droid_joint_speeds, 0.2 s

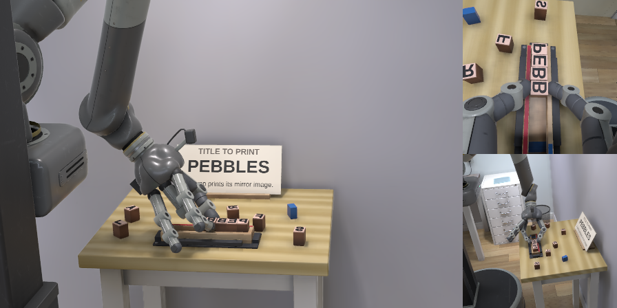R joints 27 53 24 125 105 -72 99, 440 -219 46, -5 -68 -73, -100 3 4, 19, tips 0 -23 176, 30 126 155, 0 20 178, -30 126 155. Torso joints 808. Camera -920 -499 587, 95 16 -29, 16 -99 -3

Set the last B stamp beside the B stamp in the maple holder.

[0.02, 0.00, 0.02, 0.00, 0.00, -0.02, 0.01, 0.97, 0.000, 0.000, 0.000, 0.000, 0.000, 0.000, 0.000, 0.000, 0.000, 0.000, 0.000, 0.000, -0.002]
